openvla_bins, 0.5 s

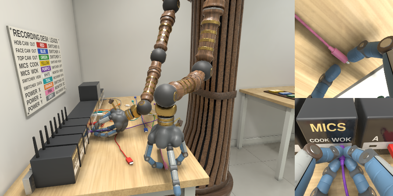R -272 171 936, -90 43 1, 22 44 87, 8, tips 0 -14 178, 11 0 181, 0 13 179, -18 0 180. L 72 265 671, 3 97 24, 99 -6 12, 24, tips 0 22 163, 140 0 163, 0 -22 163, -146 0 158. Base. Camera 436, -3 -97 -25

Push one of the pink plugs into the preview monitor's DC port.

128 128 128 128 128 128 30 128 120 129 140 128 128 128 137 129 121 128 129 128 136 130 128 128 128 32 128 128 128 128 128 129 128 128 128 128 128 128 128 128 128
